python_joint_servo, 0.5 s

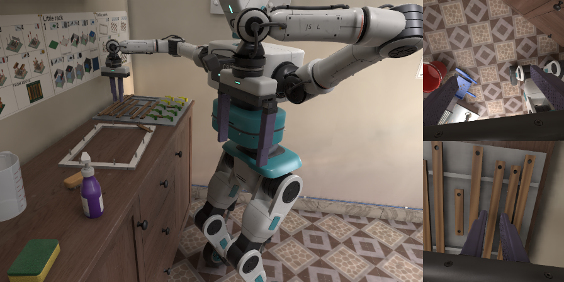R joints 59 94 -59 77 -88 90 -63, 330 -657 74, 0 0 -100, 72 -69 0, 23. L joints -11 124 26 112 125 -88 33, 364 347 237, 0 0 -100, 0 -100 0, 128. Torso joints 337. Base. Camera 765 800 529, -52 -74 -42, -83 56 4
right.servo_j([1.021, 1.648, -1.037, 1.348, -1.532, 1.569, -1.100])
right.gripper.move(0.023)
left.servo_j([-0.192, 2.160, 0.454, 1.954, 2.184, -1.540, 0.568])
left.gripper.move(0.128)
torso.move(0.337)
base.move(0.000, 0.000, 0.000)

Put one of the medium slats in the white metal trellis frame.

right.servo_j([0.964, 1.702, -1.123, 1.288, -1.458, 1.445, -1.215])
